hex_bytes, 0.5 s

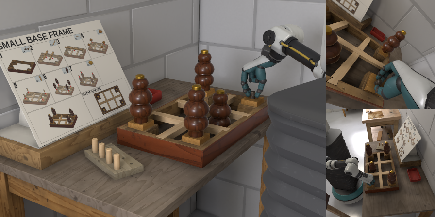R 289 482 1482, 0 100 0, -75 0 66, 13, tips 15 31 124, 24 59 125, 6 58 125, -10 40 66, -21 39 59. Base. Camera 566, 0 34 94, 100 1 0

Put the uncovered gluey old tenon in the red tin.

800800800800800800FFF8068847DE7F87CC7F38017CF7E88027FF7DD8048007EB800800800
